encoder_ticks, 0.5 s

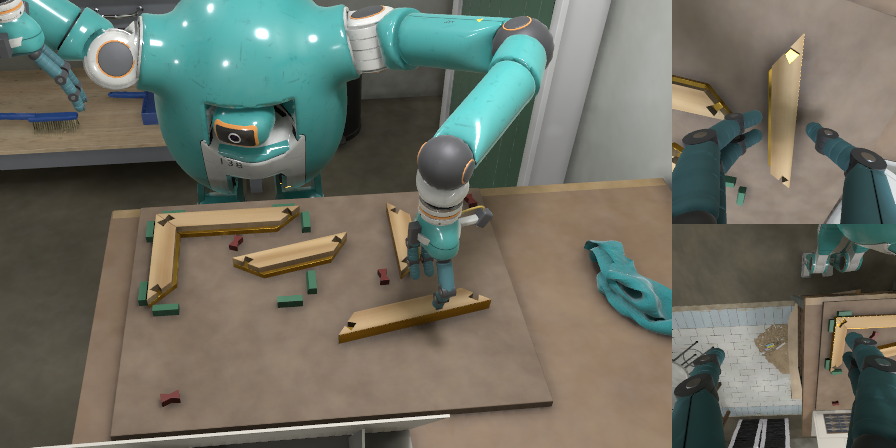R joints 56 134 2 115 -37 102 126, 291 -330 270, 0 0 -100, 0 100 0, 126, tips 0 -75 146, 12 74 147, -12 74 147. L joints 127 71 -97 87 -70 85 51, 560 260 84, 0 0 -100, 98 19 0, 47, tips 0 33 146, 12 -31 147, -12 -32 147. Torso joints 406. Base. Camera 1339 38 950, -73 7 -68, 10 100 0
2691,3572,2069,3362,1624,3211,3482,126,0,-75,146,12,74,147,-12,74,147,3495,2857,946,3037,1256,3018,2627,47,0,33,146,12,-31,147,-12,-32,147,406,0,0,2048

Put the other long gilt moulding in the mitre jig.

2693,3573,2070,3359,1625,3214,3481,126,0,-75,146,12,74,147,-12,74,147,3499,2838,925,3040,1257,2993,2641,47,0,33,146,12,-32,147,-12,-32,147,405,0,0,2048
